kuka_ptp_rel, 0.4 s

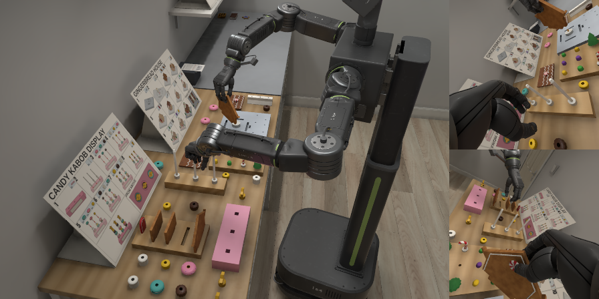R joints 99 11 -98 89 99 -46 9, 480 138 239, -9 5 -99, 36 93 1, 2, tips 14 34 104, 17 50 106, 2 47 106, -8 34 56, -18 33 50. L joints 103 99 -109 103 111 -49 -44, 433 458 183, 10 1 -100, -79 60 -8, 24, tips 13 -21 104, 20 -58 105, 5 -57 105, -8 -34 56, -18 -33 50. Torso joints 736. Base. Camera -25 1277 969, 33 -72 -62, -91 -41 -1

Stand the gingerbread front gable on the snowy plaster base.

R: PTP_REL {A1 0.66, A2 1.66, A3 -1.28, A4 2.74, A5 -2.45, A6 1.68, A7 4.67}
R: GRIP(0.0)
L: PTP_REL {A1 -2.47, A2 -1.59, A3 0.30, A4 -6.96, A5 -1.22, A6 0.74, A7 7.23}
